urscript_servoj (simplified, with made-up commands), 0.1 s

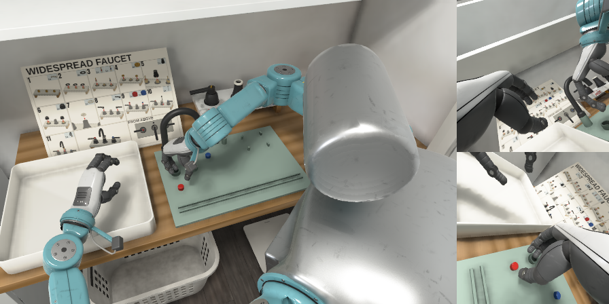R joints 99 22 -87 112 53 -91 86, 513 -33 78, -1 0 -100, 100 3 -1, 35, tips 15 22 125, 22 72 125, 4 72 125. L joints 48 42 -34 98 126 -29 -57, 588 109 148, 35 -78 -52, -37 39 -84, 40, tips 15 -19 124, 21 -75 125, 4 -74 125. Torso joints 230. Base. Camera 81 375 709, 40 -60 -69, -82 -57 2
right: servoj([1.7325, 0.3884, -1.5111, 1.9538, 0.9206, -1.5956, 1.5041])
right: rq_move(162)
right: set_thumb([0.015, 0.022, 0.125])
right: set_index([0.022, 0.072, 0.125])
right: set_middle([0.004, 0.072, 0.125])
left: servoj([0.8429, 0.7381, -0.5912, 1.7140, 2.1957, -0.5112, -0.9959])
left: rq_move(148)
left: set_thumb([0.015, -0.019, 0.124])
left: set_index([0.021, -0.075, 0.125])
left: set_middle([0.004, -0.074, 0.125])
set_torso([0.230])
set_base([0.000, 0.000, 0.0000])

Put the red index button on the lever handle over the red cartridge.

right: servoj([1.6624, 0.3934, -1.5331, 1.9567, 0.8350, -1.5542, 1.4967])
right: set_middle([0.004, 0.071, 0.125])
left: servoj([0.8397, 0.7359, -0.5899, 1.7117, 2.1965, -0.5127, -1.0005])
left: set_thumb([0.014, -0.019, 0.124])
left: set_middle([0.004, -0.075, 0.125])
set_torso([0.231])
set_base([0.000, 0.000, -0.0004])
